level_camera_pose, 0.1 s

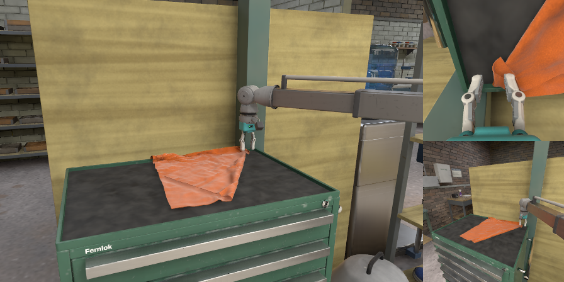R 137 322 1157, 0 100 1, -93 0 -36, 28. Camera 1306, 0 25 97, 100 0 0
R534580539500600501407500464028

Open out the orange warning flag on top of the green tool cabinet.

R534574539500600501407500464028
